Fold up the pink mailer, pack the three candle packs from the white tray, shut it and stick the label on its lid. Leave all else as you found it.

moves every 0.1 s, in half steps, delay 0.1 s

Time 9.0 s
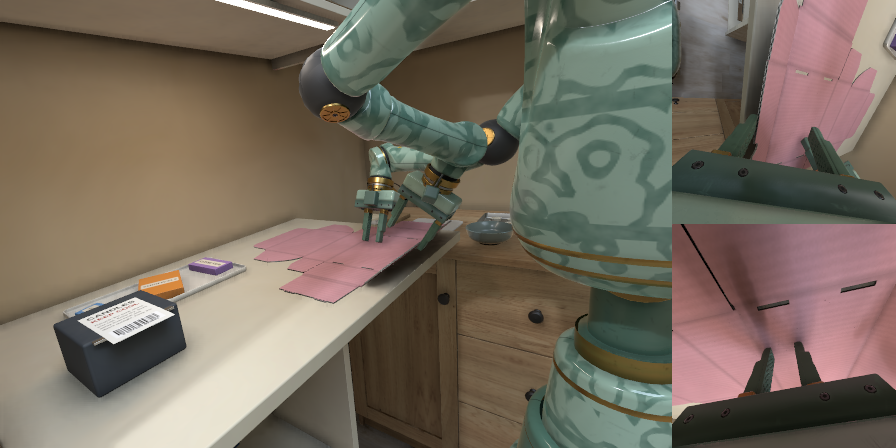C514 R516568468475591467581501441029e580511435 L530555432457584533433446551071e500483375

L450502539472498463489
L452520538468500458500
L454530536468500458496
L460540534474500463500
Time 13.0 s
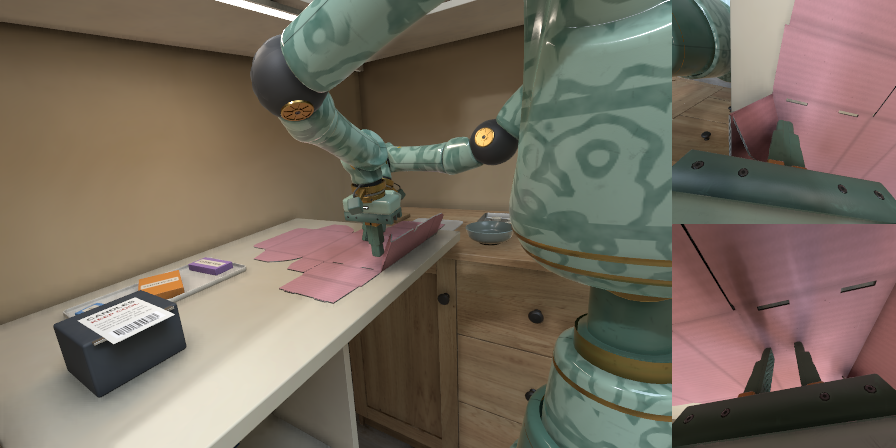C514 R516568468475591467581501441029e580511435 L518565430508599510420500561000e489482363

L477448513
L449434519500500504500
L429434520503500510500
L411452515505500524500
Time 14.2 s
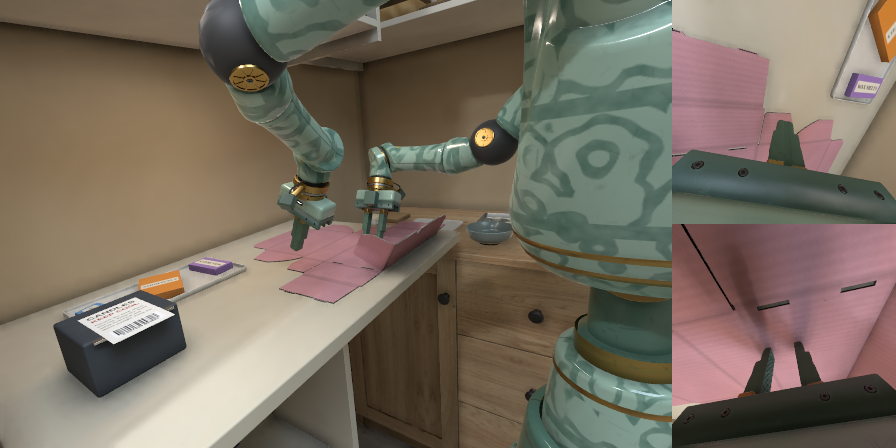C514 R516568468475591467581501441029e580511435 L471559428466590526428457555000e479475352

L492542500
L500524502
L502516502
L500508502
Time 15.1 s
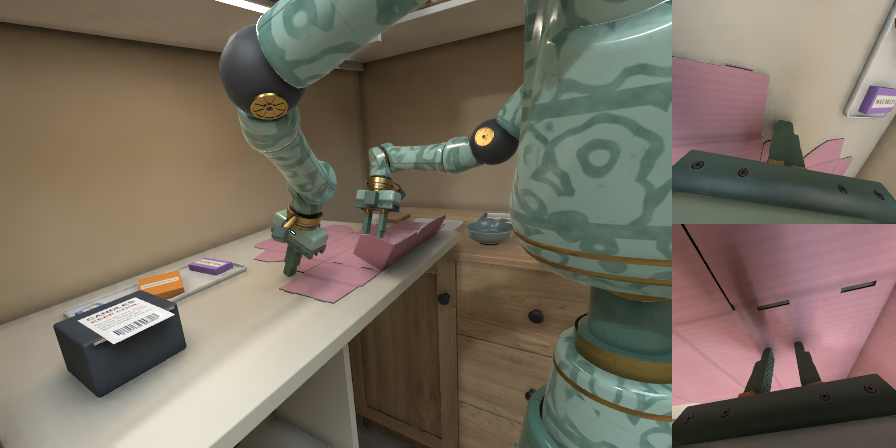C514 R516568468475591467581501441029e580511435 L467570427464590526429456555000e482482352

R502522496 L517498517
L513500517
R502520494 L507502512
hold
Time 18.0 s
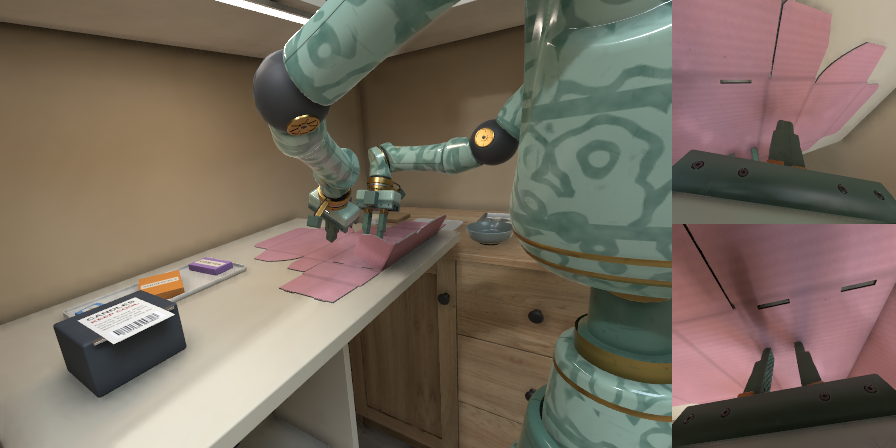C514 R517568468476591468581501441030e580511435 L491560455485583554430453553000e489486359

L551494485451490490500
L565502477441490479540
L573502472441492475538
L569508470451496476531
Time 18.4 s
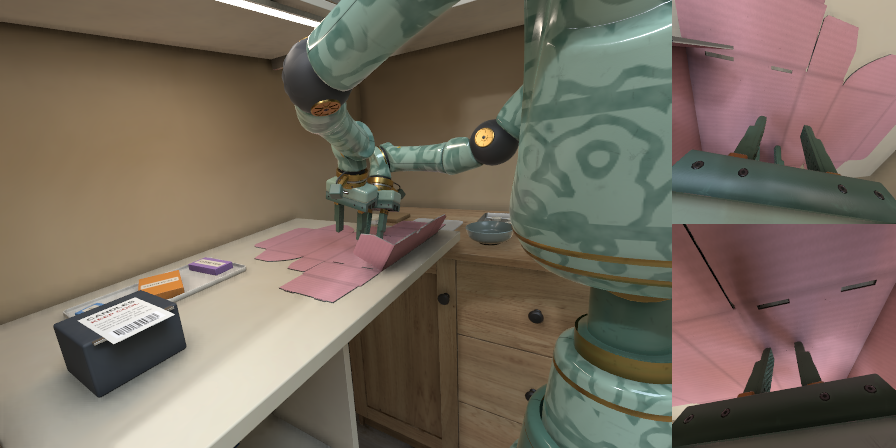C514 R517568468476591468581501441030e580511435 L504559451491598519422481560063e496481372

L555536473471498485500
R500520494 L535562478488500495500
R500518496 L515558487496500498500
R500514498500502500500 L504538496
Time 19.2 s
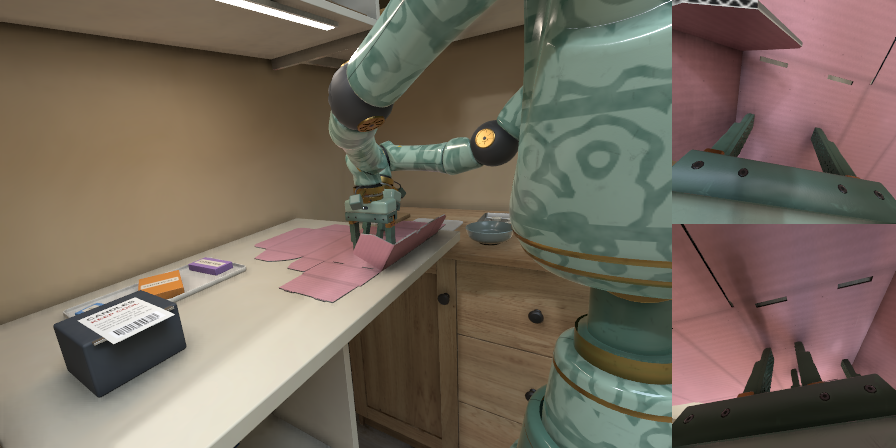C514 R517566468475591468580500440030e580512434 L515570445500600499420500560080e510487379

R532434500510502497500e540530496
R564434493518502497477e570550488
R593438485526502495500e598556495
R613448480530500492470e621550512
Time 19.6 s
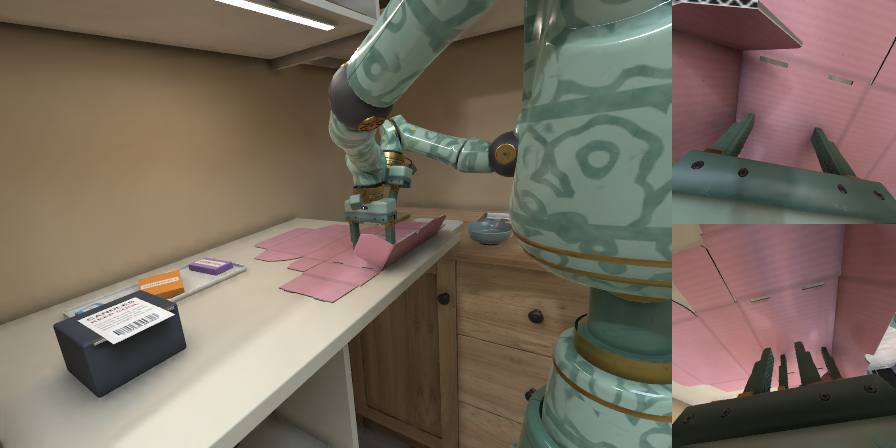C514 R530550467476595482578508438022e595521433 L515570445500600499420500560080e510487380

R617466478525500489500e628534528
R615482478519502485500
R617496484519502483500
R614510488521502485500e619502512
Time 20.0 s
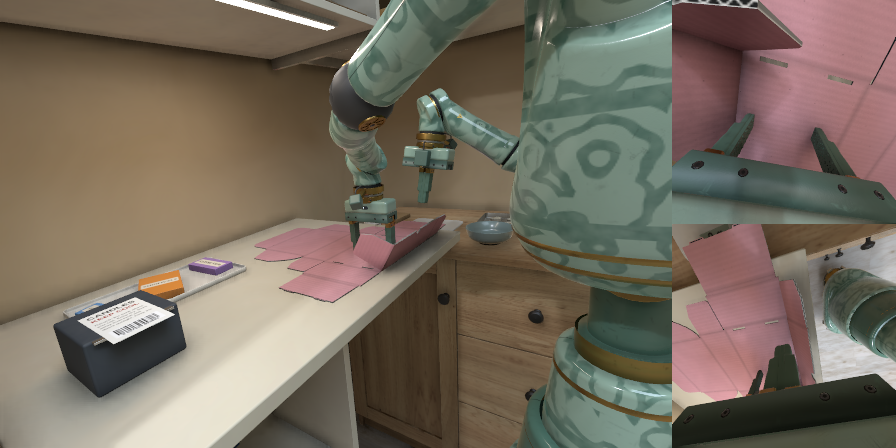C514 R552545462483599498578512439000e615526437 L515570445500600499420500560080e510487380

R576542492522500503500e578526418
R534572498525500519500e529538318
R508582506527502527500e504518300
R495578512530500531500e514496345
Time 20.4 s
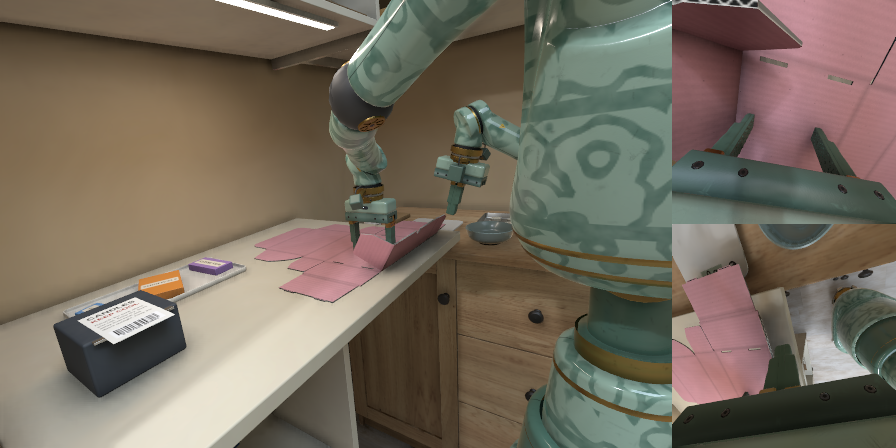C514 R566555461477596516576528442000e632531419 L515570445500600499420500560080e510487380

R489560527523502527500e520492423
R486528545e498500492
R477506553e467506528
R462500550
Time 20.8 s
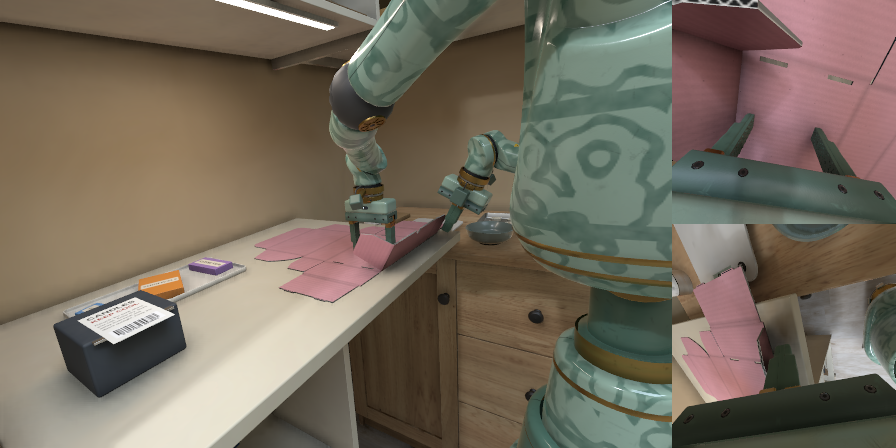C514 R562565470463589528570546446000e631531403 L515570445500600499420500560080e510487380

R450502539498500496500
R441500529496500492500
R439500513487500487500
R439500489477498481500
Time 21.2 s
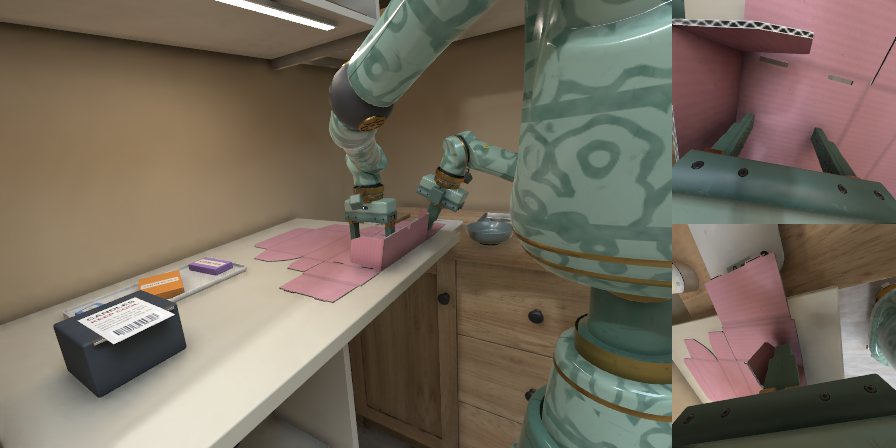C514 R552565475467591525572541445000e622532411 L515570445500600499420500560080e510487380

R444500469469496480500
R452500456459496478500e446478571
R465500450459496478500
R485498449471498479500
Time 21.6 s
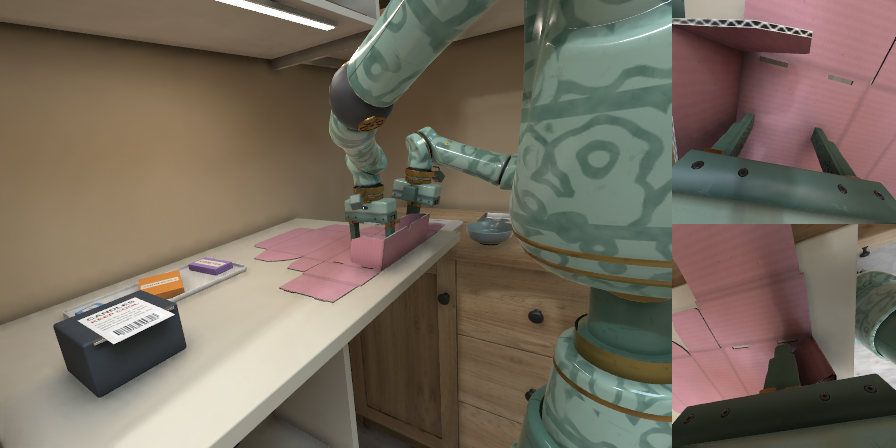C514 R540565468483598500579514440000e608528425 L515570445500600499420500560080e510487380

R497498450483500485500
R504500458
R501486478
R488460509
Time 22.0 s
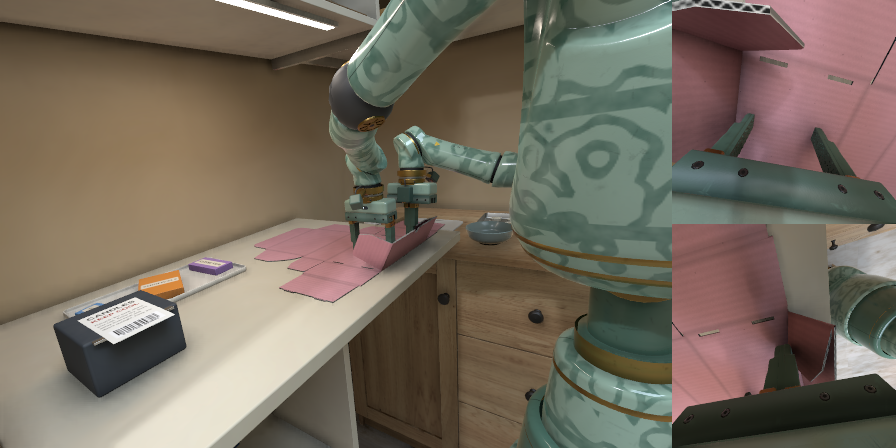C514 R540563457492599490579500439000e606527429 L515570445500600499420500560080e510487380

R476442535500500502500
R467434554504500502500e473466567
R464442572514500507500
R467460592527502515500
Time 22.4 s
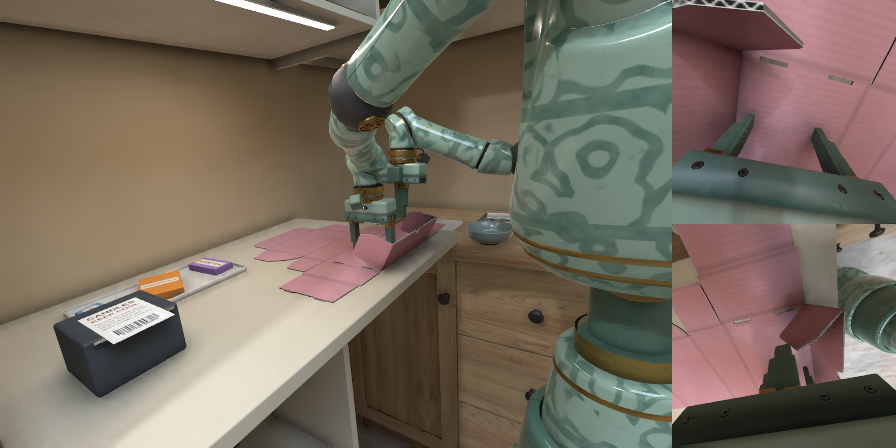C514 R534551466490599493579504439000e602522439 L515570445500600499420500560080e510487380

R473486603533502522500
R484510613535502526500e491508472
R494530612531504524500e497510478
R500540608527502523500e495504482
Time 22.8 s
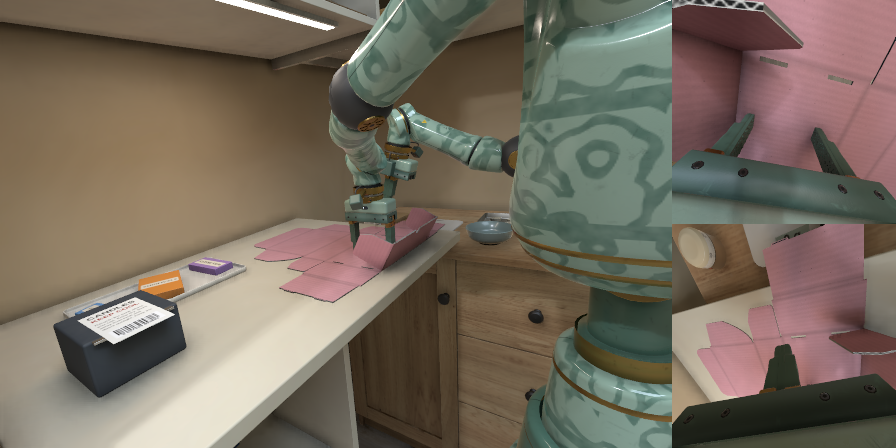C514 R529550492472594518575533443000e597521437 L515570445500600499420500560080e510487380

R501558592519502517500e481498483
R500580570e467488490
R498582542e474488497
R499556518
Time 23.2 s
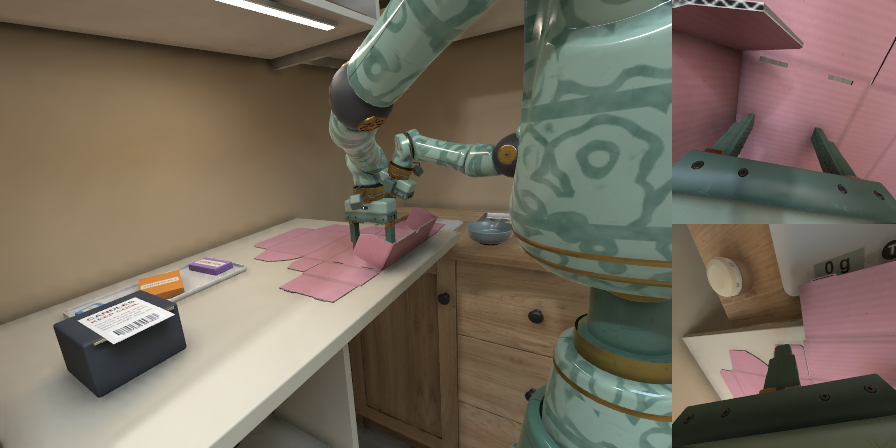C514 R529563507465590525571543445000e593519436 L515570445500600499420500560080e510487380

R502534504
R502522500502500500500
R500514500
hold
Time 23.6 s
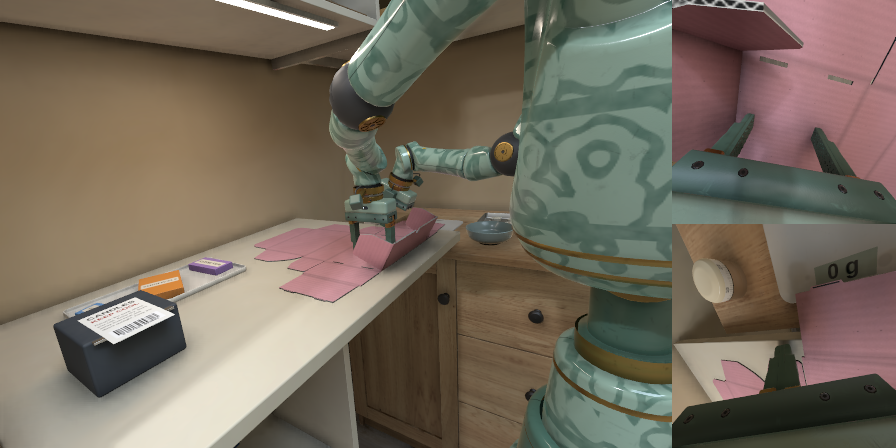C514 R529569508465590527571544445000e591518436 L515570445500600500420500560080e510487380

hold
R498508496 L500518500
R495502490 L500520500
R489502483 L500522502
R485502483 L500524502
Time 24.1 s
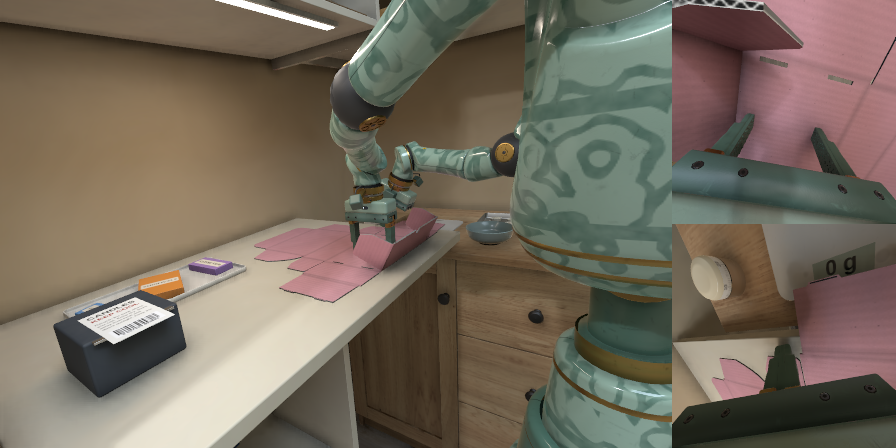C514 R529569507465590527571544445000e591519435 L515570445500600499420500560080e511487380

R487504487
hold
hold
R489502489492498504500
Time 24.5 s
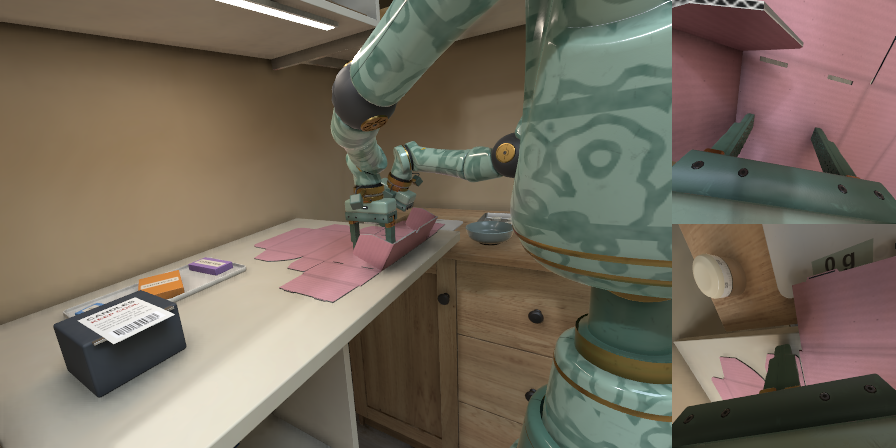C514 R528568506466590529571544446000e591519434 L515570445499600499420500560080e511487380

R490498491488494509500
R488494491479488515500e497494512
R487492489471484520500e487484519
R485490487465480526500e483476529
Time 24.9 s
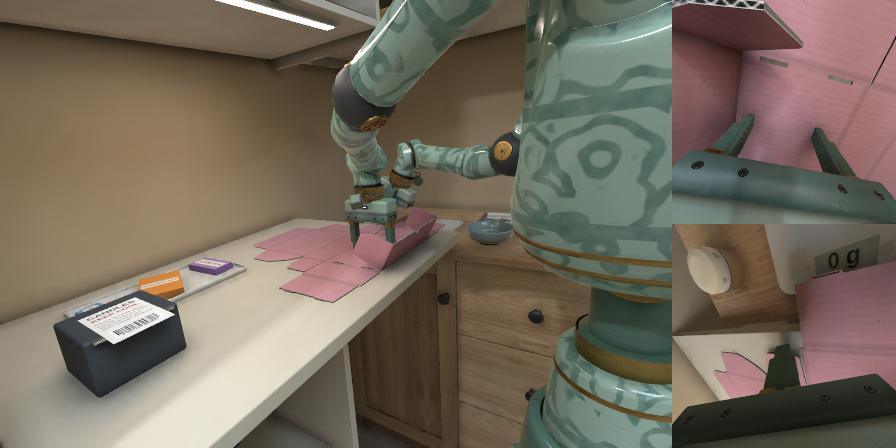C514 R528567506459589518571544445000e590518436 L515570445499600499420500560080e511487380

R483486483459476530500e484470541
R479478479461478530500e482470541
R477472481469482524500e484470533
R479468481483488515500e480480509
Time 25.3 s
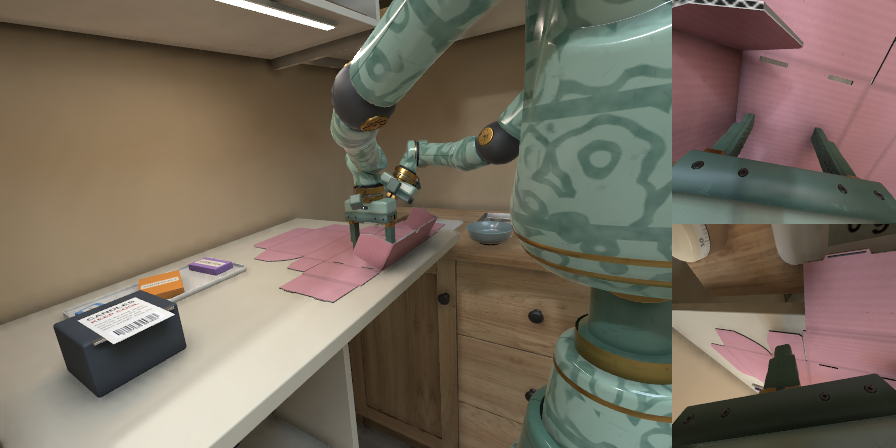C514 R525562503441580488571544445000e587512443 L515570445500600499420500560080e511487380

R477470475e475492479
R470480467496500500500e470494469
R466490464494500494500e473492475
R466502464491500488500e477490483
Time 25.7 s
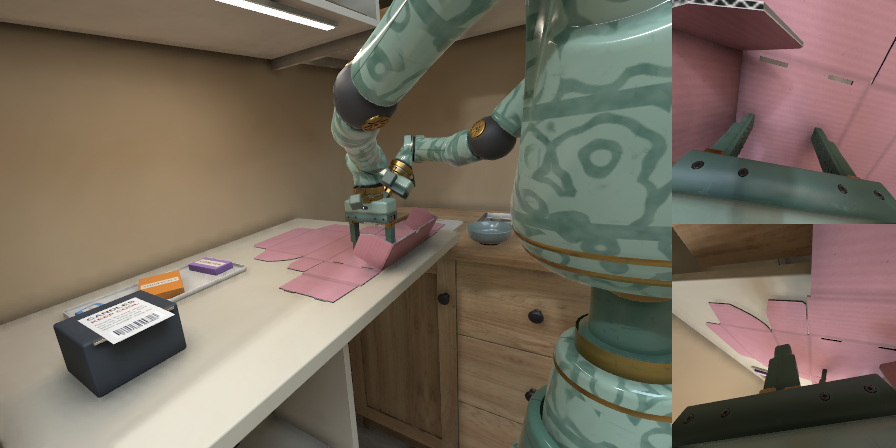C514 R520556496438576481571543445000e582509441 L515570445500600499420500560080e511487380

R466514462489500485500e478488491
R466524462487500485500
R468530464489500485500
R475532471493500484500
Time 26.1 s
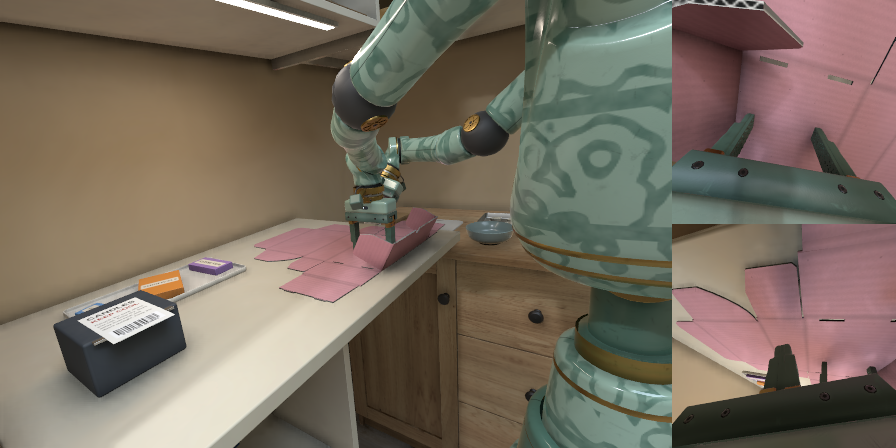C514 R512559487447581474575531442000e577507439 L515570445500600499420500560080e511487380

R483532481499502486500
R489528489501502490500
R492524494502502492500
R494514500
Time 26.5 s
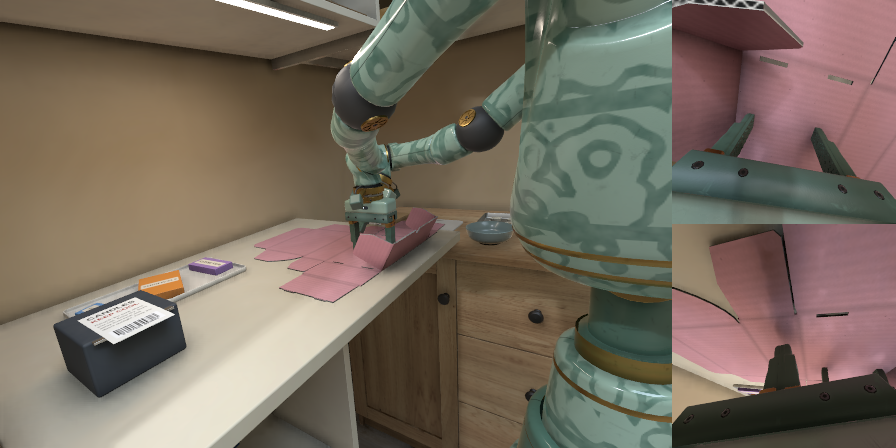C514 R509566482454585474577523441000e574504438 L515570445500600499420500560080e511487380

hold
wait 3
R498504504
R498506506
hold
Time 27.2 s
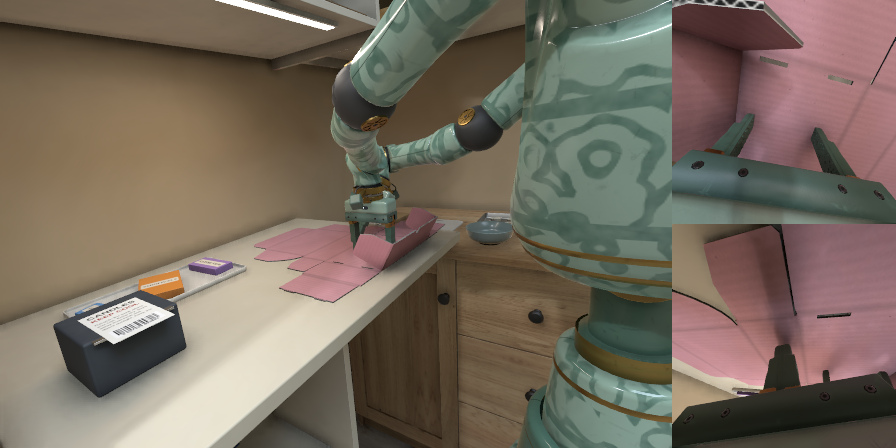C514 R509567482455586475577523440000e574504438 L515570445500600499420500560080e511487380

hold
hold
R511496523510502493500
R526488543517504487500
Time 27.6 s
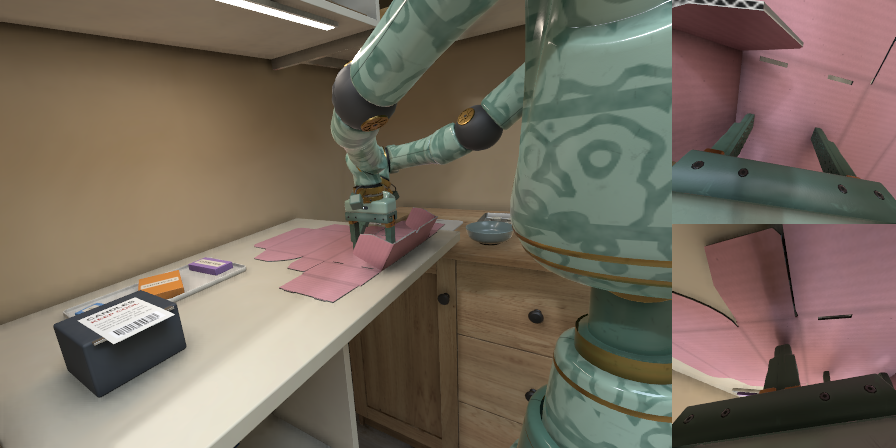C514 R509567483456586476577523440000e574504439 L515570445500600499420500560080e511487380

R537484550521506485500 L500524500
R543486558525508483500
R550494568527508479500 L502522498
R554504573529510477500
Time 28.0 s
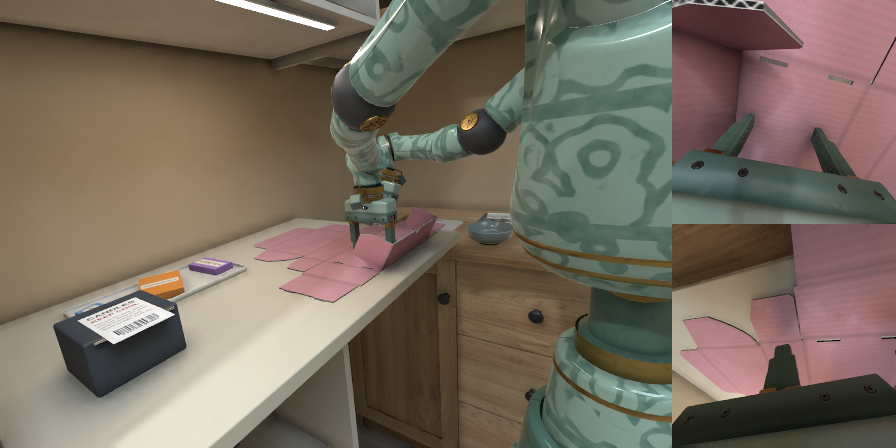C514 R518563494466594494577524441000e575506437 L515570445500600499420500560080e511487380

R552512567527508479500e517512511 L502522496
R543516556523506483500e517510511 Le502504500
R526522535513504489500
R509524514 L502522494
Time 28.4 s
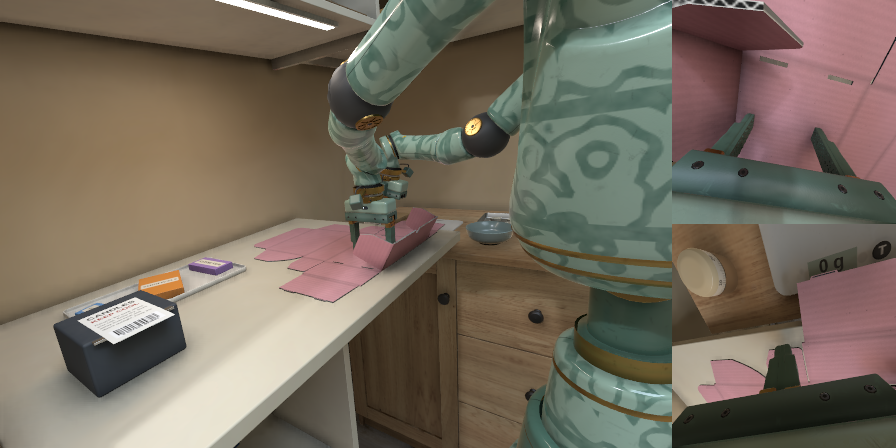C514 R529566508481597514577524441000e578507440 L515570445500600500420500560080e510486380

R502524506
R502520504
R500512502 L502520492
hold
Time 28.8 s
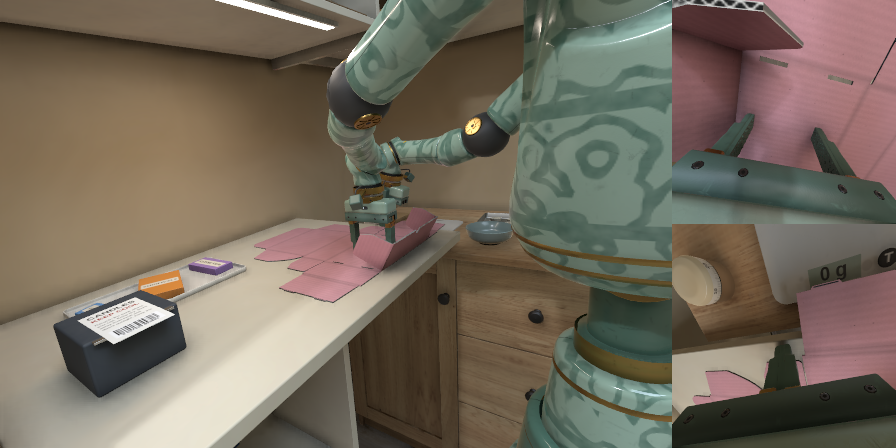C514 R529569509481597515577524441000e578507441 L515570445500600500420500560080e510486380

hold
R494506496500502500500 L500522496
R488504491 L500522498
R483504485 L500522500
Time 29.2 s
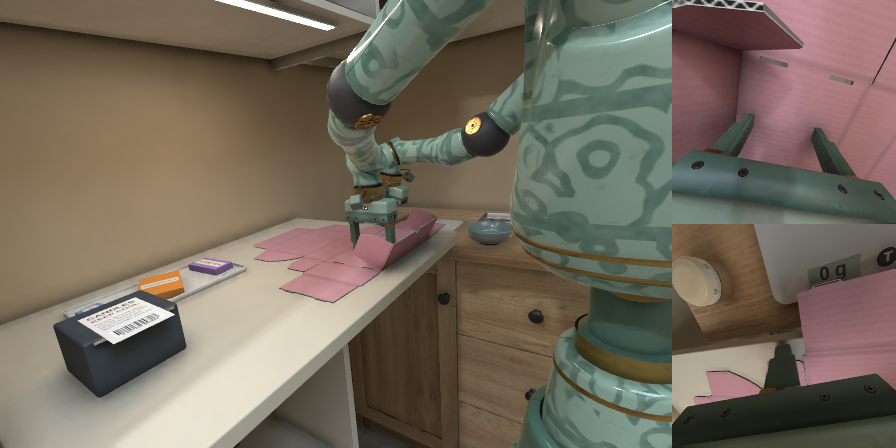C514 R529569508481597515576524440000e578507440 L515570445500600500420500560080e510486380

R483504487 L498524502
R485504489
hold
hold
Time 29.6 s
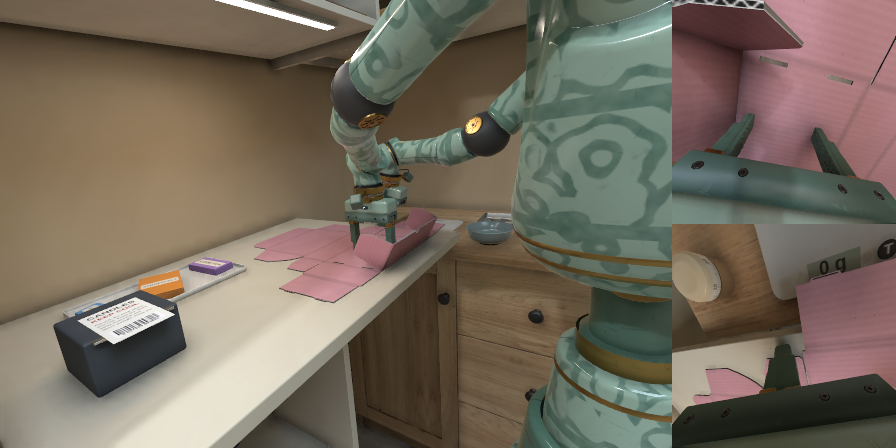C514 R528569508482597517576525440000e577507439 L515570445499600499420500560080e511487380

R487510489492498504500 L500524502
R489512489490496507500
R489510489490498507500
R489508489492498504500
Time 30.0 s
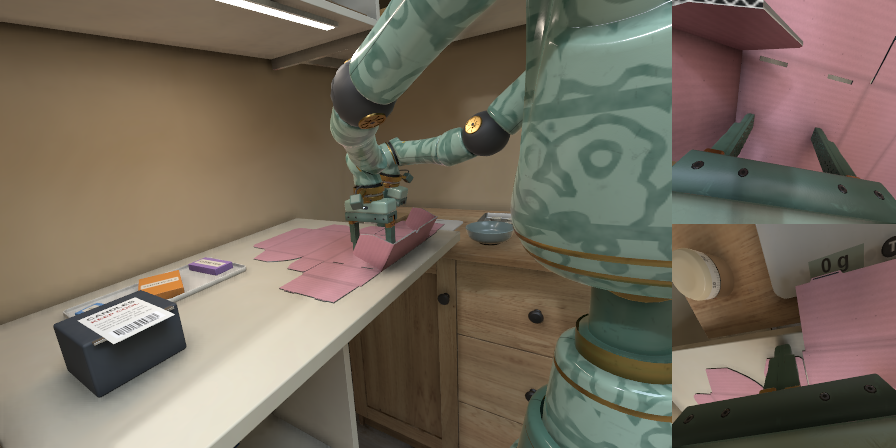C514 R528569508480597515576525440000e578507440 L515570445499600499420500560080e511487380

R489504489
R489500489494498502500
R489498489
R489498489494498502500
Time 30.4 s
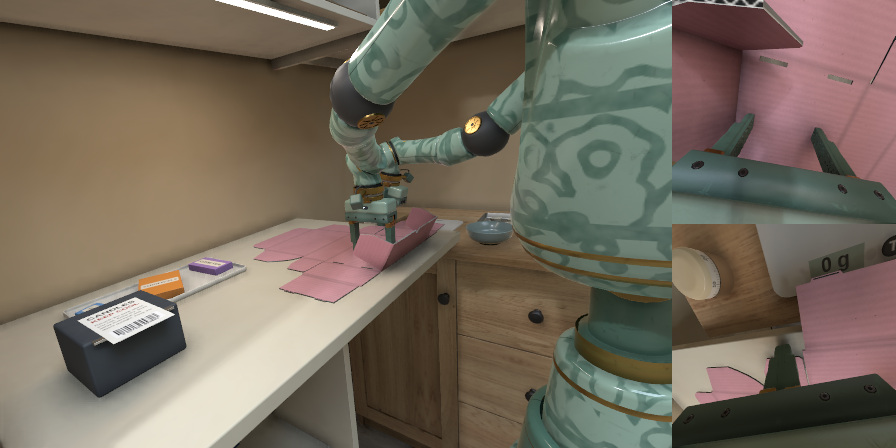C514 R527569508479597513576525440000e578507440 L515570445499600499420500560080e510487380

R489500489
hold
hold
hold
R489504489499498512500
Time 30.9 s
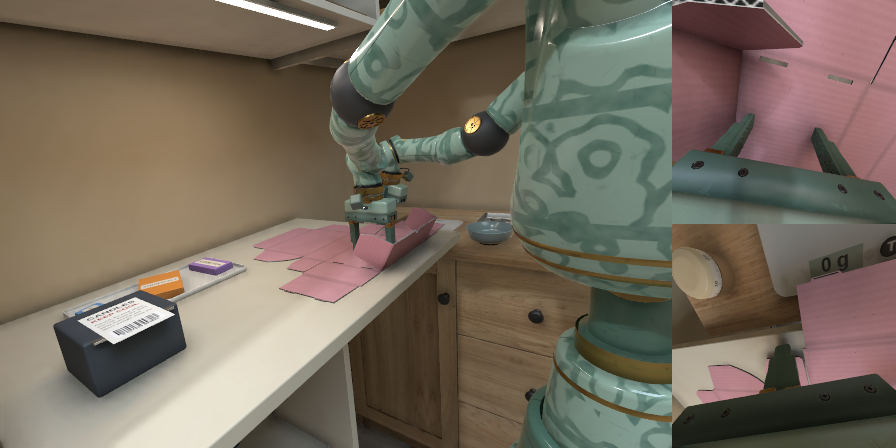C514 R527568507479597513576525440000e578507440 L515570445499600499420500560080e510487380

R490504491503496522500
R490504491499494524500
R490502491493494524500
R488502491483488527500
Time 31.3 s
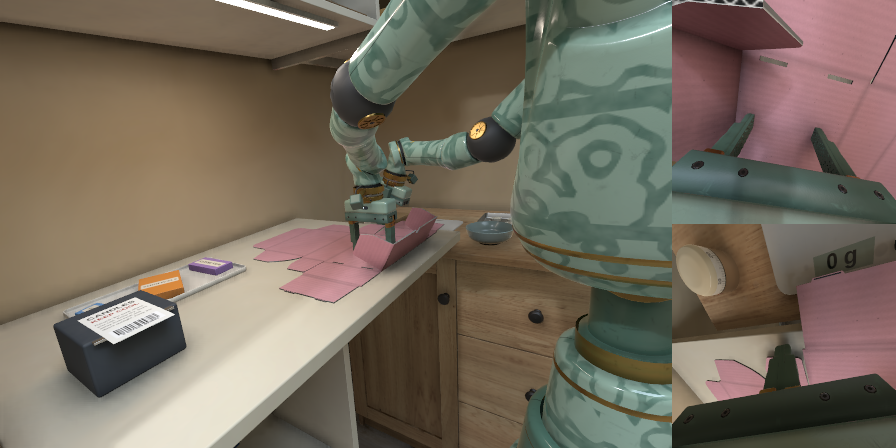C514 R527568507467593515574536443000e579510436 L515570445499600499420500560080e511487380

R488502493475484529500
R490500495475484527500
R490500495479486523500e508486536
R490500495487492515500e501488520
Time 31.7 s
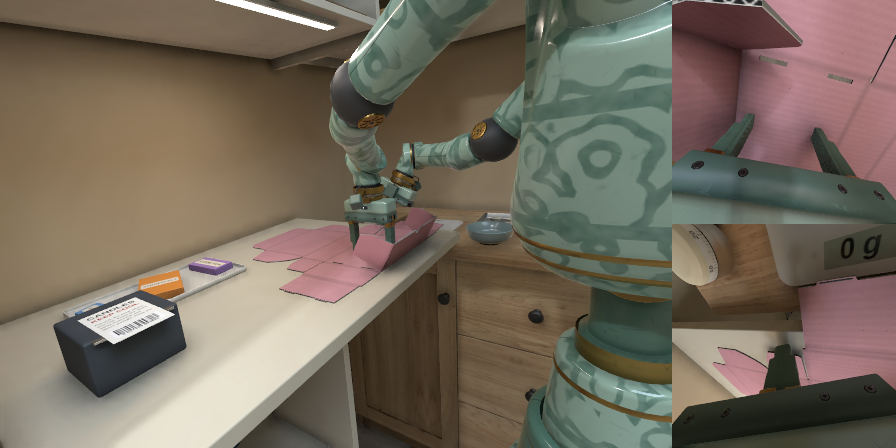C514 R527567507449586499572542444000e582510442 L515570445500600499420500560080e510487380

hold
hold
R492504494498498502500
hold
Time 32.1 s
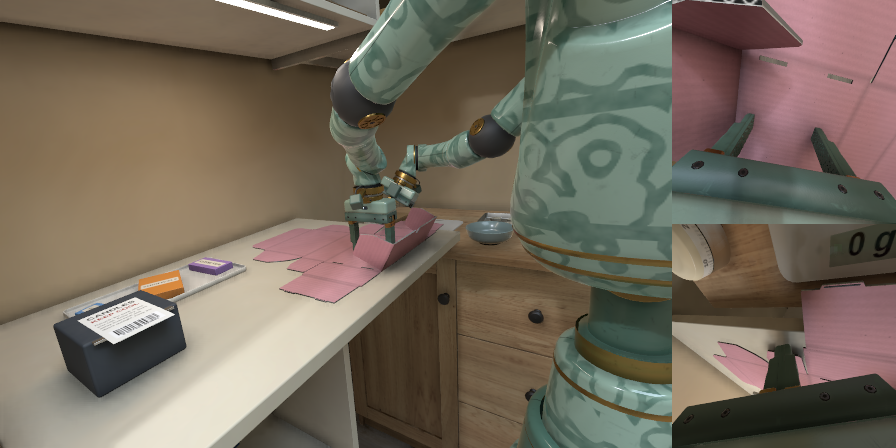C514 R527567507444583494571544445000e583509445 L515570445500600499420500560080e511486380

hold
R490502495488494509500
R488500493481490515500e500476538
R488496491481488515500e498470538
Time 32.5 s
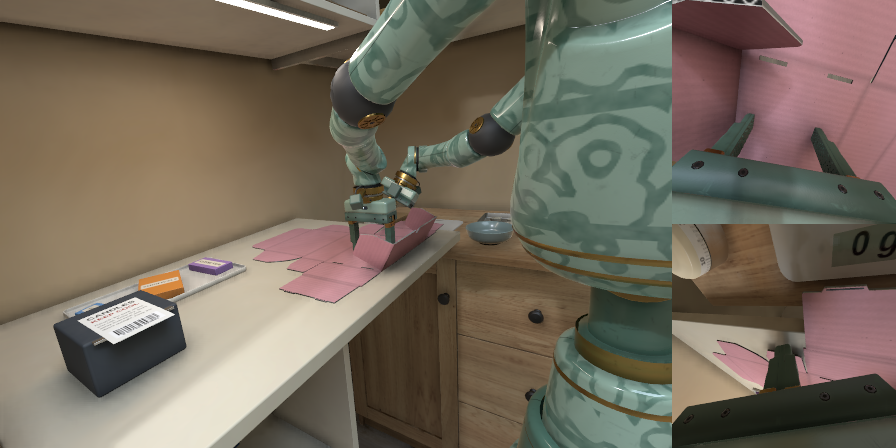C514 R527567507441580488571544445000e584508447 L515570445499600499420500559080e511486380

R485492489483490513500e502474534
R492488496487492511500e503480528
R494490498490494507500e501486518
Re500492508
